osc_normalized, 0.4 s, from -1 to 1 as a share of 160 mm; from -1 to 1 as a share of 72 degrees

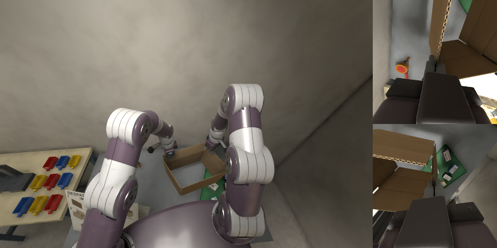R 398 -280 368, -1 1 -100, 42 -91 -1, 7. L 436 -39 363, 1 -1 -100, -100 -5 -1, 7. Base. Camera 20 -23 1062, 66 -18 -73, -26 -97 0

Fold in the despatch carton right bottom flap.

[0.258, -0.060, 0.004, 0.002, -0.003, 0.591, 0.86, -0.020, 0.069, 0.000, 0.000, -0.003, 0.059, 1.00, 0.000, 0.000, 0.000]
